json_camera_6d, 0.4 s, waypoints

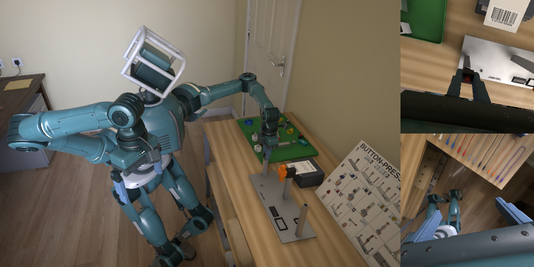R -147 125 686, 4 83 56, -57 48 -67, 110. L 301 97 1231, 4 83 56, 19 54 -82, 21. Base. Camera 916, -4 -83 -56
{"right": {"position": [-0.147, 0.125, 0.686], "rotation": [0.823, 0.290, -0.488, -0.566, 0.476, -0.673], "gripper": 0.110}, "left": {"position": [0.301, 0.097, 1.231], "rotation": [0.982, -0.137, 0.133, 0.187, 0.540, -0.821], "gripper": 0.021}, "base": [0.000, 0.000, 0.000]}

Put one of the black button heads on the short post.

{"right": {"position": [-0.147, 0.124, 0.687], "rotation": [0.824, 0.290, -0.488, -0.566, 0.477, -0.673], "gripper": 0.110}, "left": {"position": [0.301, 0.100, 1.236], "rotation": [0.980, -0.141, 0.140, 0.195, 0.545, -0.815], "gripper": 0.000}, "base": [0.000, 0.000, 0.000]}
